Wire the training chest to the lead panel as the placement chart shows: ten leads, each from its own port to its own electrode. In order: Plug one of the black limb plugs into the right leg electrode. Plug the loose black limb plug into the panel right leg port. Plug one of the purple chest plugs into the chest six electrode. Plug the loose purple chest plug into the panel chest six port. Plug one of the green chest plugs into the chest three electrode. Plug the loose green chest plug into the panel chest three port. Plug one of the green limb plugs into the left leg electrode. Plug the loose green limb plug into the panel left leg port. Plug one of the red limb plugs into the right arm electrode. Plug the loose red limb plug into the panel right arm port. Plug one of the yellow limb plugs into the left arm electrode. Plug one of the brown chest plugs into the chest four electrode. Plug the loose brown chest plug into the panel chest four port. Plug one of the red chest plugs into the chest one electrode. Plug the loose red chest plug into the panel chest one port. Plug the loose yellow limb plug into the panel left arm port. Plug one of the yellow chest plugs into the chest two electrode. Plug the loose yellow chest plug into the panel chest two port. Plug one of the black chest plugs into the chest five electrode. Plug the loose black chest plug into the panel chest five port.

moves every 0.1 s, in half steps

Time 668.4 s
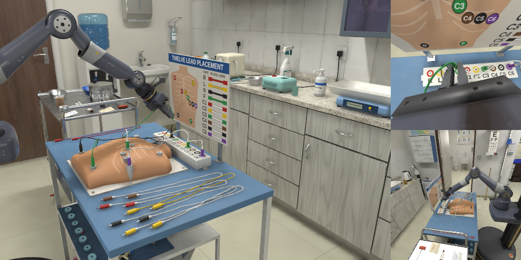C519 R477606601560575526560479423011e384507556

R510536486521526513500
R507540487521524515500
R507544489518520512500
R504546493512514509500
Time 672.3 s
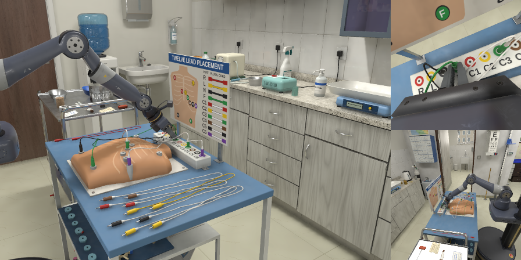C519 R480630598555579527543500410011e393524557

hold
R497496497500500500510
hold
hold
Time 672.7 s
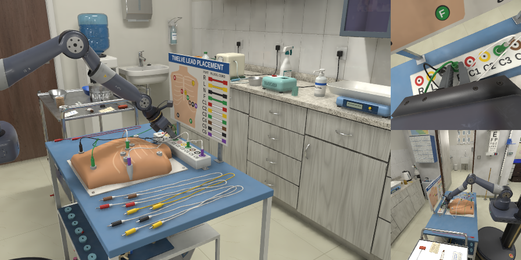C519 R479629598555579527543500410020e393523557

hold
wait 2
R494478499
R486456497501502504500
R472436495502504509500
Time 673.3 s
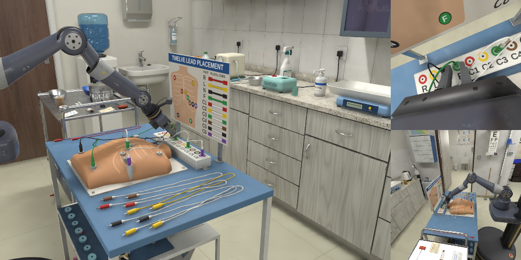C519 R479626598555579527543500410021e391519556

R457426498503506513500
R440420502502506519500
R424426507501504523500
R408436513500502525500
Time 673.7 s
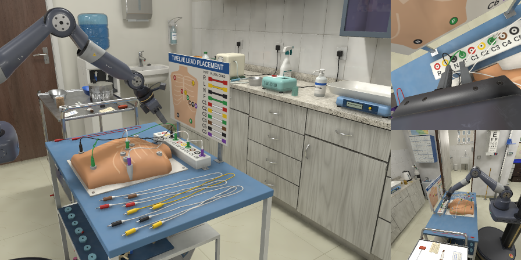C519 R466609598545586526539507408021e382503554

R399448517500502527500
R394462520497500530500
R392472521494500532500
R385482526494498534500
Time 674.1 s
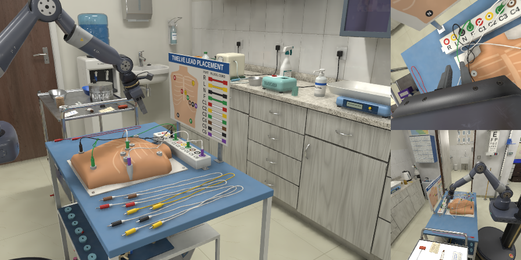C519 R446600602529593524536513408021e372492554

R385490526494498534500
R385496526492496535500
R387502526491496537500
R388510529489494536500
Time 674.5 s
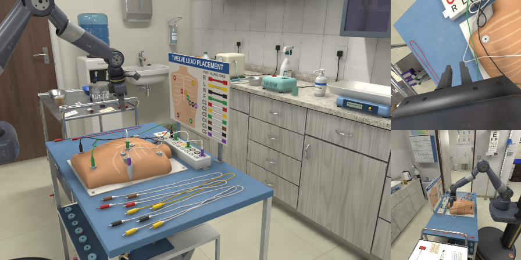C519 R419599609501598518534517407021e365488558

R388514529487492536500
R390518529485492536500
R391522527483492535500
R397526527482490533500
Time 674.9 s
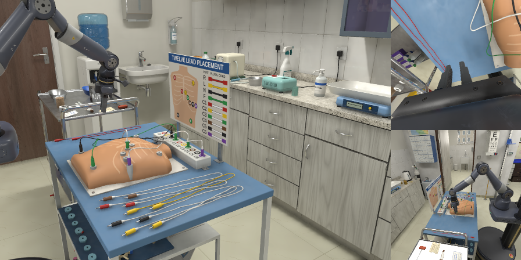C519 R398602614478597508535516407021e363492566

R399528525482490533500
R399530525482490531500
R399534525480488530500
R404538524479486528500
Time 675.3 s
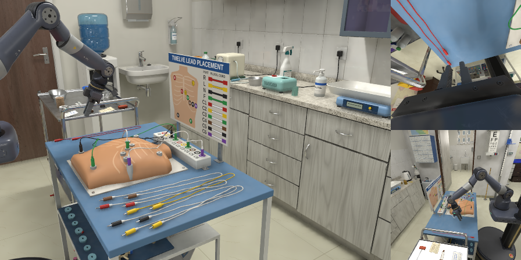C519 R373609621454588490540510409021e361501578

R404542524479486528500
R408546523480484524500
R413550520480484522500
R426550515481488518500
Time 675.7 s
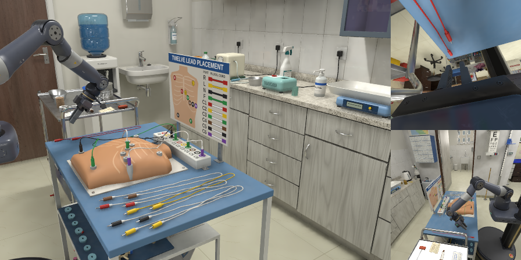C519 R355618626442577472548504412021e357517591

R444548511486490515500
R466540506491494510500
R481530502495498505500
R492514498
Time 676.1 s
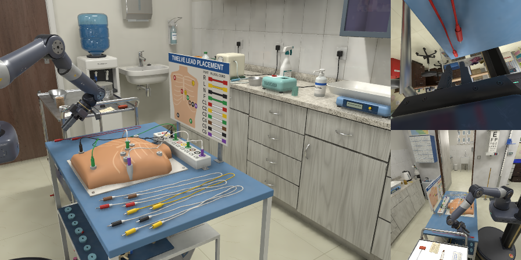C519 R344629628437567461553501415021e354530597

hold
hold
R486508488498498501500
R474516479495498503500
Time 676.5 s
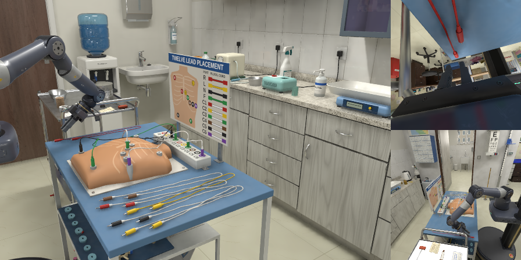C519 R343630628436566461553501415021e354530598

R469526474495500505500
R471532475494500507500
R480532481494500507500
R492526492
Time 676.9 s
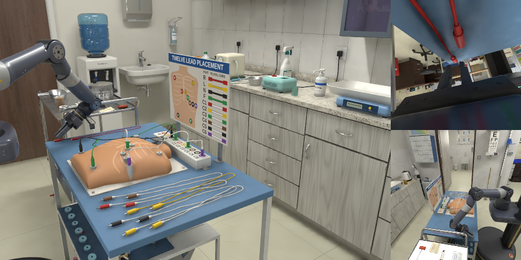C519 R337637623433561459552500415021e353535599

R499516496
R500510498
R500508498
R500506498500500498479
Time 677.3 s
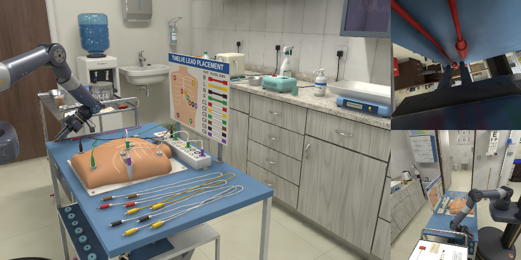C519 R337640623433561458552500415021e353538600

hold
R500500500
hold
hold
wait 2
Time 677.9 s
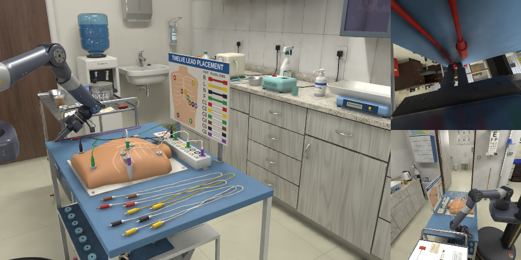C519 R337640623433561458552500415010e353538600

R503480497505500497500
R510458494508500494500
R523440489513504487500
R537434484519506480500
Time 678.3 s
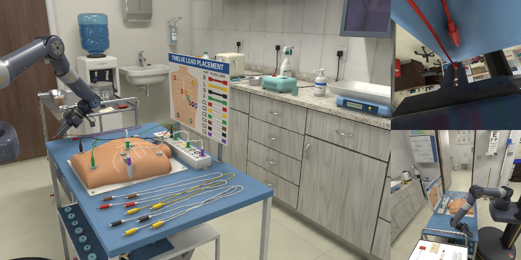C519 R340633622436567463551502414010e353527597

R550432479522506477500
R559438475523508475500
R564444474523508473500
R566450473523508473500
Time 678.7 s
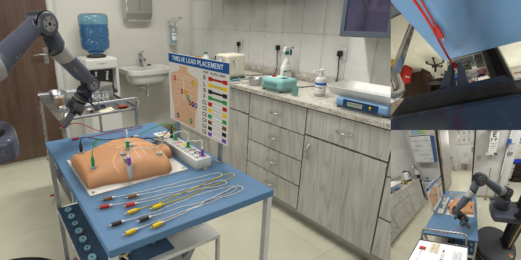C519 R350621618447581478548507412010e355504584

R566458473523508471500
R566462473522506470500
R568466473522506470500
R568468473522506470500
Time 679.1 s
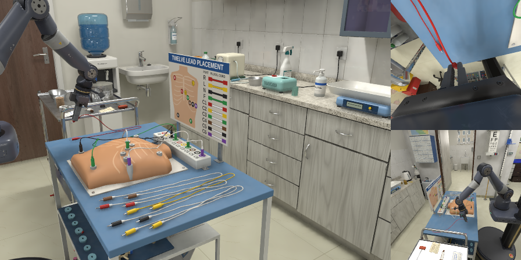C519 R367611612468595498545513411010e354490571

R569472471520504470500
R571474472518504469500
R575476471516504467500
R577478471516504467500
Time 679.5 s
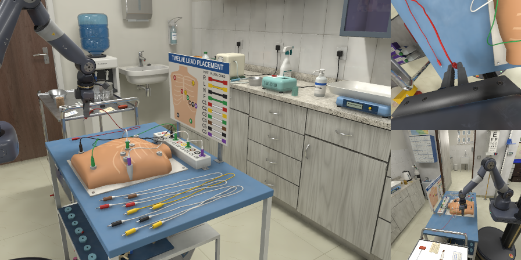C519 R381606607487599511545515412010e352481560

R579480470517504465500
R582484468515504464500
R586488467513502464500
R588490468510502465500
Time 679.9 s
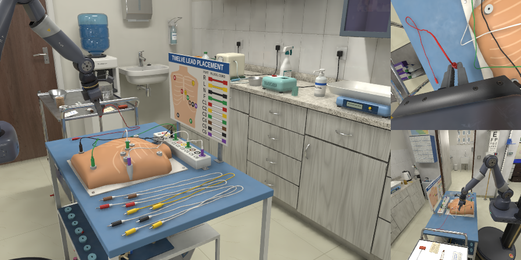C519 R401602600517596524547513413010e353478553

R593496465508504465500
R599504464509502463500
R603516465509502463500
R599526466506502466500
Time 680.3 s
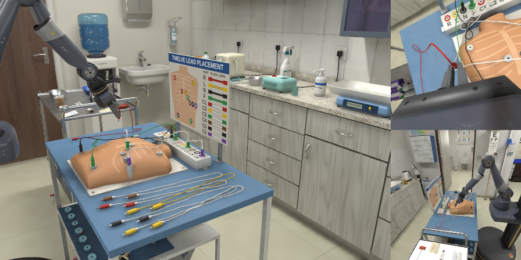C519 R419602594538588529548508413010e360481550

R583538473502500474500
R560544480500498482500
R536542488498498489500
R518532494
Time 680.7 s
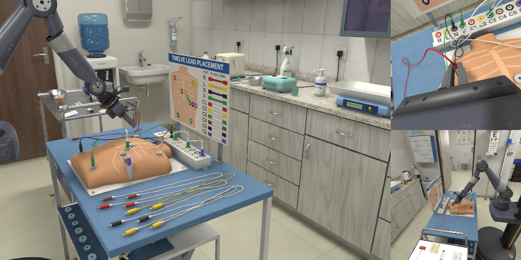C519 R435611589553579531550501413010e371490552

R505516497
hold
R498500500
hold
